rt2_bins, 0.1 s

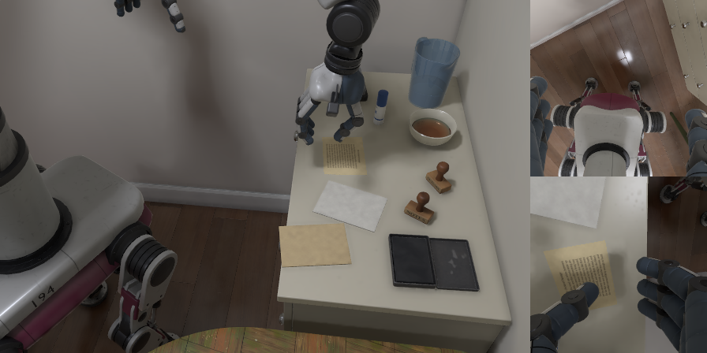R 462 -440 80, -8 11 -99, -49 86 13, 37, tips 0 -29 145, 23 26 146, 0 26 146, -23 26 146. L 459 -18 194, 0 0 -100, 0 -100 0, 126, tips 0 76 145, 23 -74 147, 0 -74 147, -23 -74 147. Camera -167 -784 694, 55 43 -72, 59 -80 -3

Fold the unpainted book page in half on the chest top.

0 133 126 121 129 128 133 181 128 128 128 128 128 128 128 128 128 128 128 128 128 128 128 128 128 128 0 128 128 128 128 128 128 128 128 128 128 128 128
